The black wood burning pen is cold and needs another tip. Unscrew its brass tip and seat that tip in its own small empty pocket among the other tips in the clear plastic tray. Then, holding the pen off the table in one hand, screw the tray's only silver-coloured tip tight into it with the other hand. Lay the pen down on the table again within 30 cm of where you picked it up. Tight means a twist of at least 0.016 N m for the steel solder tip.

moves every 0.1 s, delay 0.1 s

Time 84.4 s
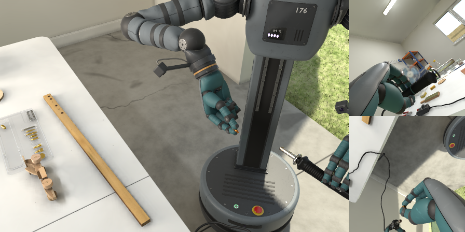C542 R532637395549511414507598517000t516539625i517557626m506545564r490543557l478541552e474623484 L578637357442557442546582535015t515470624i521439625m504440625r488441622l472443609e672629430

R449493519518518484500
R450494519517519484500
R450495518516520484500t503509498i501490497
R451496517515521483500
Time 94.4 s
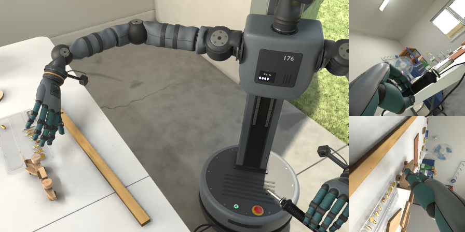C542 R402674434432562461550500413027t561601575i525640601m504646609r483637605l459614593e472643513 L578675358442557442546582535016t515470624i521439625m505439626r488442622l472443609e672667431

Rt487472514i491428526m500412501r504430512l507462511
Rt475461508i495423513m502407465r507405479l515429492
Rt467458495m503442454r506426454l516433466
Rt476471492i501478497r504470453l518467457
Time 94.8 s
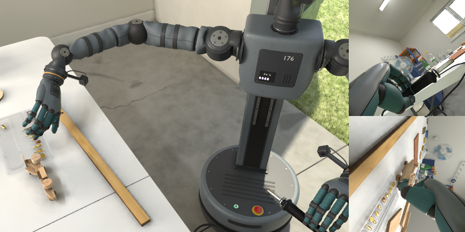C542 R402674434432562461550500413000t548575589i516574629m504561611r486570614l459572603e472643513 L578675358442557442546582535016t515470624i521439625m505439626r488442622l472443609e672667431

Rt485483494i500496499l507494474
Rt493494499i501497499m500499494r500500492
R501499501499502499500t497498499m500500495l500500497
R499500505491510494500t498498499i501496499m500500496
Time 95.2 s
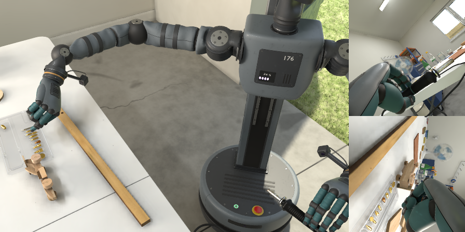C542 R402674434432562461550500413000t522545582i517551625m506544577r490540567l478539561e472643513 L578675358442557442546582535016t515470624i521439625m505439626r488442622l472443609e672667431

R497502511482519488500l500500499
R495503515478523485500 L501499501
R494503515477524485500
R495503513479522486500
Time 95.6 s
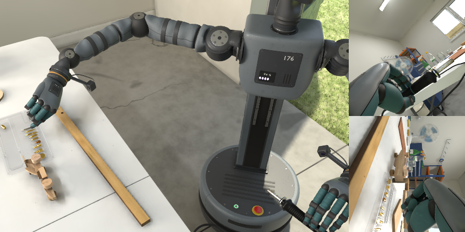C542 R400675438433564463521469407000t521544581i518548625m506544575r490540566l478539560e475639521 L578675358442557442546582535016t515470624i521439625m505439626r488442622l472443609e672667431

R496503512482520487500
R496503511483518488500
R497503510484516489500
R497502509486515490500
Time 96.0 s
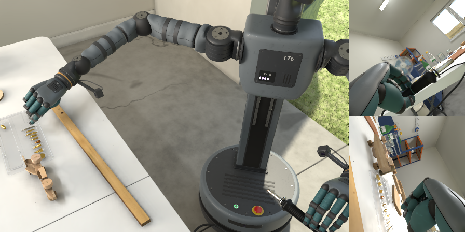C542 R398677444435567465485443419000t521544581i518548625m506544575r490540566l478539560e477646527 L578675358442557442546582535016t515470624i521439625m505439626r488442622l472443609e672667430

R497502510485517489500
R496502512481520487500e505528505
R496503511480521487500e505528501
R496505510483519489500
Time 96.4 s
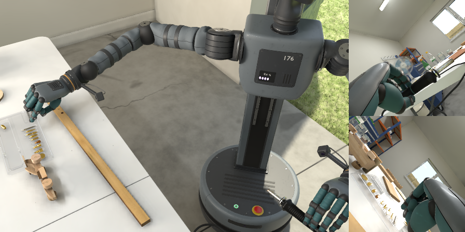C542 R396679448438570465454431444000t521544581i518548625m506544575r490540566l478539560e480658530 L578675358442557442546582535016t515470624i521439625m505439626r488442622l472443609e672667430

R497508508488513492500
R499513505494507496500
R500512502498502499500
R501506501
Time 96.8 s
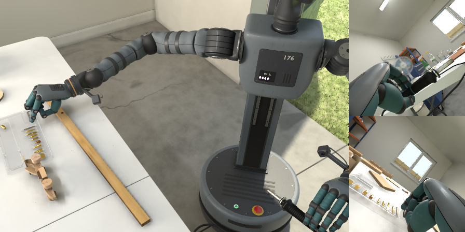C542 R395683451439571465439430463000t521544581i518548625m506544575r490540566l478539560e481664529 L578675358442558442546582535016t515470624i521439625m505439626r488442622l472443609e672667431

R501501500500500500500
hold
R501498501
hold
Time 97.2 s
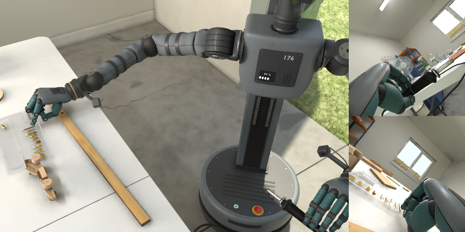C542 R395685451439571465439430464000t521544581i518548625m506544575r490540566l478539560e481665529 L578675358442557442546582535016t515470624i521439625m505439626r488442622l472443609e672667430

hold
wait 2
R500499501
hold
hold
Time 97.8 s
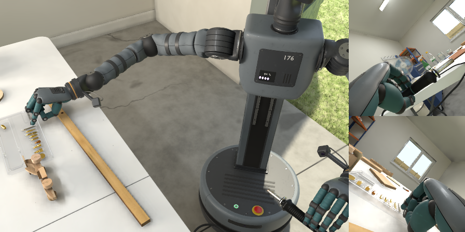C542 R394685451439571465439430464000t521544581i518548625m506544575r490540566l478539560e481665529 L578675358442557442546582535016t515470624i521439625m505439626r488442622l472443609e672667430

R501500501
R502502501
R501503501
R501502501
R501502501
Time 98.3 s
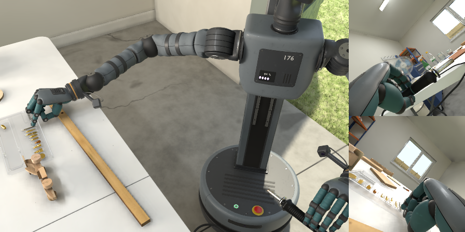C542 R394686451439571465439430464000t521544581i518548625m506544575r490540566l478539560e481666528 L578675358442557442546582535016t515470624i521439625m505439626r488442622l472443609e672667430

R501502501
hold
R501500501
Ri499500500
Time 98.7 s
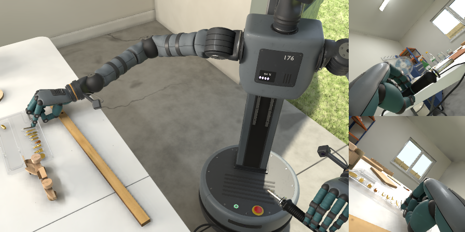C542 R394687451439571465439430464000t521544581i518548625m506544575r490540566l478539560e481666528 L578675358442557442546582535016t515470624i521439625m505439626r488442622l472443609e672667430

hold
hold
R500499501i500499500
R499499500
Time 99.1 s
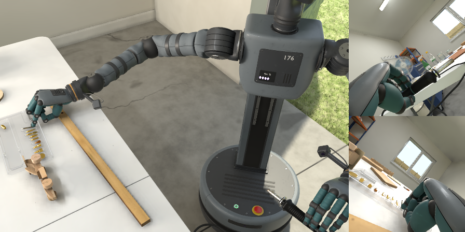C542 R394687451439571465439430464000t521544581i517549625m506544575r490540566l478539560e481666528 L578675358442557442546582535016t515470624i521439625m505439626r488442622l472443609e672667430

R499498499
R499498499i500499500
Ri500499500
R499498499
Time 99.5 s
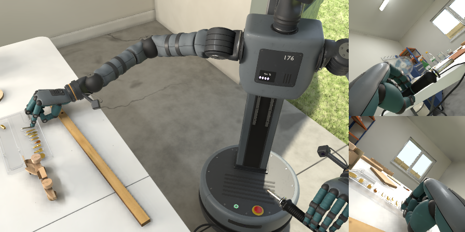C542 R394687451439571465439430464000t521544581i517548625m506544575r490540566l478539560e481666528 L578675358442557442546582535016t515470624i521439625m505439626r488442622l472443609e672667430

R499498499
R499499499
R499499500
R499499500
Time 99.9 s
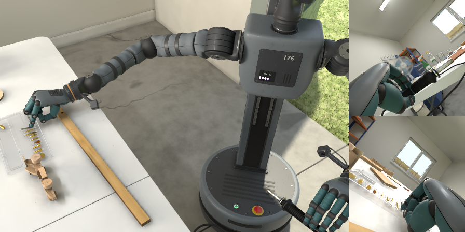C542 R393687450439571465439430464000t521544581i517547624m506544575r490540566l478539560e480665527 L578675358442557442546582535016t515470624i521439625m505439626r488442622l472443609e672667430

R499499500
R499498500
R500498500
Ri499501500
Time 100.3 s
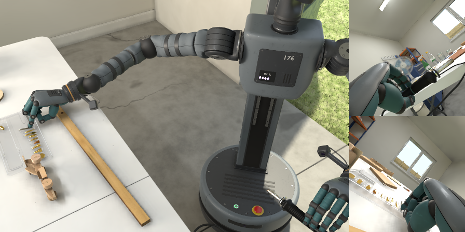C542 R392687450439571465439430464000t521544581i517547624m506544575r490540566l478539560e480665526 L578675358442557442546582535016t515470624i521439625m505439626r488442622l472443609e672667430

R501499500i500501500
Ri499500500
Ri500499500
Ri500499500
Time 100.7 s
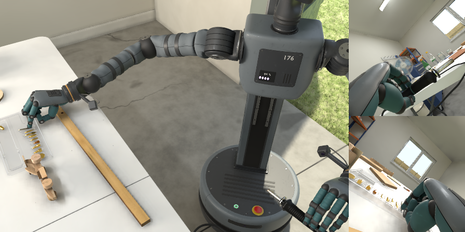C542 R392687449439571465439430464000t521544581i517548625m506544575r490540566l478539560e480665526 L578675358442557442546582535016t515470624i521439625m505439626r488442622l472443609e672667430

Ri500501500
Ri500501500
hold
hold
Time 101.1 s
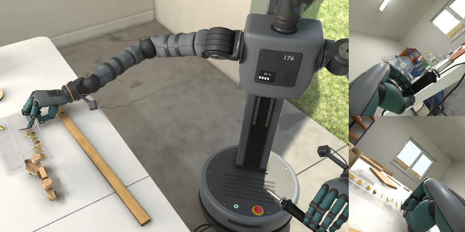C542 R392687449439571465439430464000t521544581i518546624m506544575r490540566l478539560e480665526 L578675358442557442546582535016t515470624i521439625m505439626r488442622l472443609e672667430

hold
R500499501
R499499500i499503501
Lt501480494i499510497m499505498
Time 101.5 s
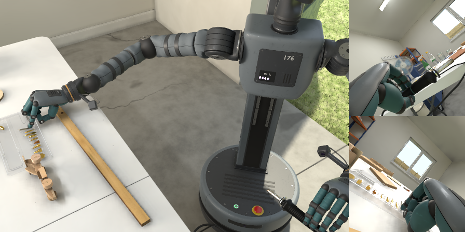C542 R392687449439571465439430464000t521543581i518546624m506544575r490540566l478539560e480665526 L578675358442557442546582535016t515470624i521439625m505439626r488442622l472443609e672667430

R499498499i499504501
Ri500502501
R500498500
R500495501i500501500
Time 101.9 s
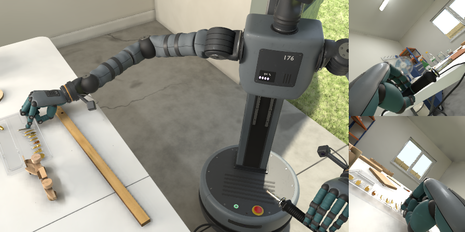C542 R391686449439571465439430464000t521544581i517548624m506544575r490540566l478539560e479664525 L578675357442557442546582535016t515470624i520439626m503440626r488442622l472443609e672667430

R500492501
R501490500
R501489500
hold
